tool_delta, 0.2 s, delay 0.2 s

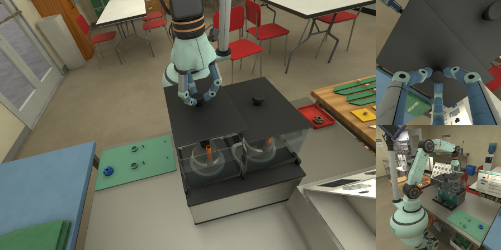R -16 275 373, -1 100 0, 41 0 -91, 25, tips 0 -22 146, 17 10 145, -17 10 145. Base. Camera 1418, -10 70 70, 99 15 0

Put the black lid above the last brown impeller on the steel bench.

R576501453500500500485t500512495i483490491m515491492 B500500500
